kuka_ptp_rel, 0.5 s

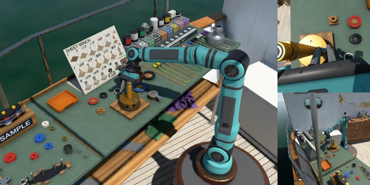R joints -28 -1 106 33 73 87, 532 380 91, -19 49 -85, 93 36 0, 21. Base. Camera -597 1037 1168, 64 -43 -64, -56 -83 0

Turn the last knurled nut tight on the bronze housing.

PTP_REL {A1 -2.34, A2 7.69, A3 -8.96, A4 -8.01, A5 20.12, A6 -32.17}
GRIP(27.7)
